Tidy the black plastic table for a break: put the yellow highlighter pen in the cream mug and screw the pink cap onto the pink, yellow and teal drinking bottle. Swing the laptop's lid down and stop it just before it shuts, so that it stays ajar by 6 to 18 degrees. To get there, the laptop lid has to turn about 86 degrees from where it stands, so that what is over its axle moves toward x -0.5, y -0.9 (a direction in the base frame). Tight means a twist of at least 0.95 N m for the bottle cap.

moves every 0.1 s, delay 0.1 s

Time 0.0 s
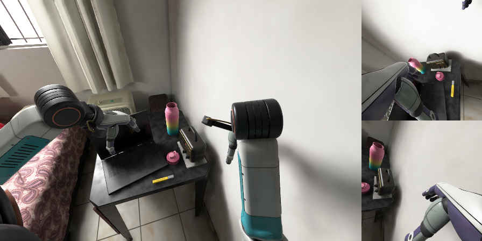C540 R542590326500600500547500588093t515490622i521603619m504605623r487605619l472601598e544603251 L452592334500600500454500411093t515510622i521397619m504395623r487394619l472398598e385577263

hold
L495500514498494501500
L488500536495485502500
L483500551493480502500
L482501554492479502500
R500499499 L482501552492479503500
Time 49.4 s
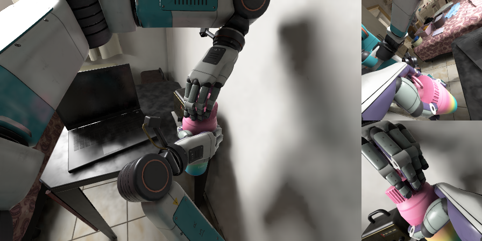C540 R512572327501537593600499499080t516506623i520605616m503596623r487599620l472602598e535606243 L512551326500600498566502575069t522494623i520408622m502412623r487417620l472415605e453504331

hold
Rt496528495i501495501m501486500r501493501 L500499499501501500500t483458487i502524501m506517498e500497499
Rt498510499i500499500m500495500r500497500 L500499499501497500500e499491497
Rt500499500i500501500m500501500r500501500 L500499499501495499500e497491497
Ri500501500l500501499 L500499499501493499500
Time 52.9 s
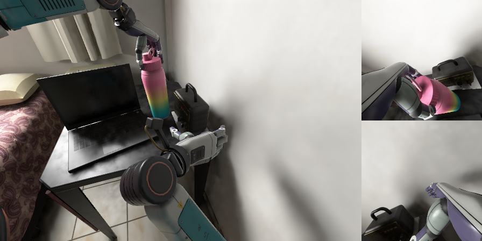C540 R512572327497538593600500504093t515477616i521619609m504618615r488619611l471614589e537607242 L472545392500600499440499420070t516496623i522410623m505411623r487417620l472415605e404507313

L498503541501470501500e528495518
L502504537500470500500t501456488i497520500r501503500
L506506533500470500500
L509505530500470500500
L511506529500470500500r501506500
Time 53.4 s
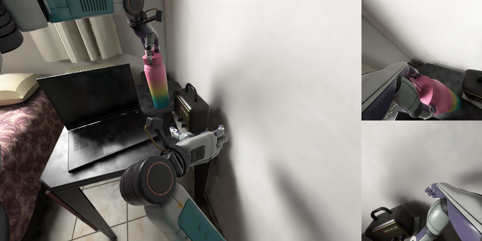C540 R512572327497538593600500504093t515477616i521616611m504618615r488619611l471614589e537607242 L471548411501600499488499401070t516495623i521410623m505411623r488416620l472415605e418504321

L512506529500470500500
L512506527499472500500
L511506524499475500500
L509505518500480500500
L506503509500489501500
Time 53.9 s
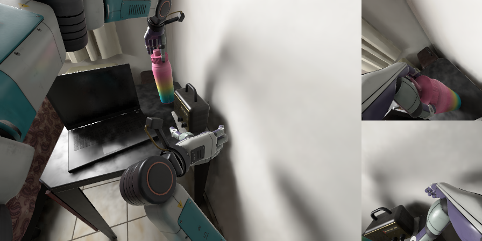C540 R512572327497538593600500504093t515477616i521616611m504618615r488619611l471614589e537607242 L476551427503600498540497409069t517495623i521410622m505411623r488416620l472415605e446506331

L503501502500496501500
L502500500t500458488m501517498
L501499500
L501499500500500500500
hold
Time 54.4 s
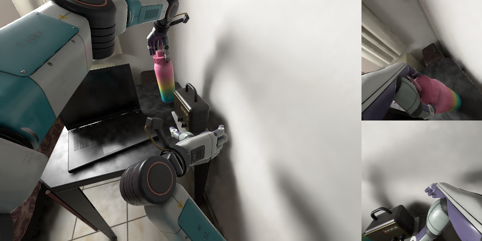C540 R512572327497538593600500504093t515477616i521616611m504618615r488619611l471614589e537607242 L478552430503600499550498413069t516495623i521410622m505411623r488416620l472415605e456509332

hold
L500498499
L500500498499500501500
L501503497497500503500t499458488i499520501
L502506496496500505500
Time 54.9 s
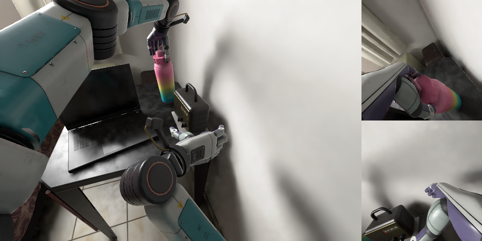C540 R512572327497538593600500504093t515477616i521616611m504618615r488619611l471614589e537607242 L478553429502600497550497413069t516495623i521410622m505411623r488416620l472415605e457509332

L502507496496500506500
L500507497496500504500
L500507498498500502500
L500506498
L499503499
